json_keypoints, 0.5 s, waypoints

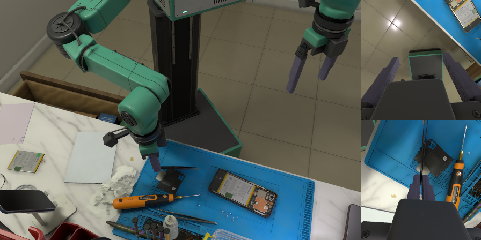R 469 -333 52, 3 10 -99, 95 -31 -1, 3. L 543 17 270, 0 0 -100, 0 -100 0, 80. Camera 903 -479 786, -57 28 -77, 44 90 0
{"right": {"points": [466.0, -345.9, 171.7, 458.1, -329.9, 52.5, 480.4, -337.1, 52.3]}, "left": {"points": [542.8, 16.6, 389.5, 542.6, -33.1, 269.4, 542.5, 66.9, 269.6]}}

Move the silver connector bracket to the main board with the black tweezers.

{"right": {"points": [468.9, -348.5, 166.2, 459.7, -332.7, 46.8, 484.7, -339.4, 46.9]}, "left": {"points": [542.5, 16.8, 389.5, 542.3, -33.1, 269.5, 542.3, 66.9, 269.6]}}
